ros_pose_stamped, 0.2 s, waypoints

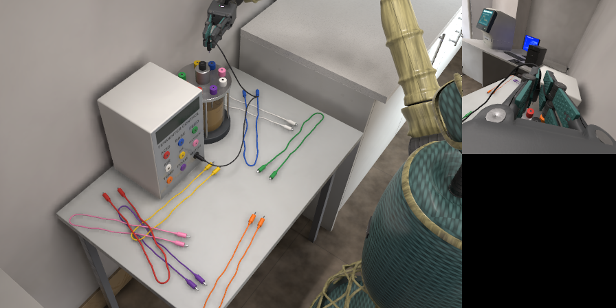R 783 -340 382, -2 100 -6, 100 2 1, 12. Base. Camera 357 805 1283, 19 -62 -76, -95 -31 2
pose: {position: {x: 0.7829, y: -0.3401, z: 0.3817}, orientation: {x: -0.506, y: -0.523, z: -0.482, w: 0.488}}
gripper: {position: 0.0119}
base: {forward: 0.0000, left: 0.0000, turn_left: 0.000}

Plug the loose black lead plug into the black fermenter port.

pose: {position: {x: 0.7981, y: -0.3475, z: 0.3631}, orientation: {x: -0.516, y: -0.482, z: -0.520, w: 0.481}}
gripper: {position: 0.0000}
